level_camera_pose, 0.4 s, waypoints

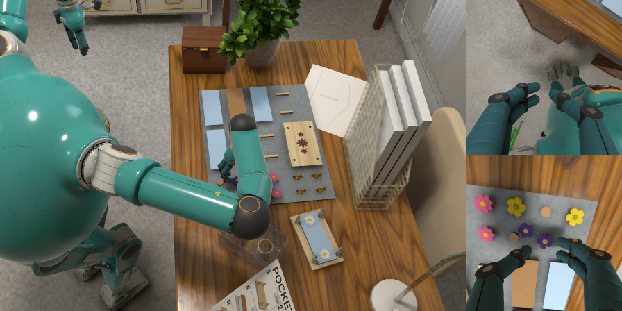R 74 1215 724, 1 100 0, -96 1 -29, 38, tips 0 -28 145, 12 27 146, -12 27 147. L -372 951 960, -1 100 0, 51 0 -86, 14, tips 0 16 146, 12 -14 147, -12 -14 147. Base. Camera 1271, 4 84 54, 100 -5 0
R519804431501600500404501471038t500500500i500500500m500500500 L407738490499600500551500414014t500500500i500500500m500500500 B500500500

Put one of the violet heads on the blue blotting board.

R519812431501600500404501471039t500499500i500501500m500501500 Lt500501500i500499500m500499500
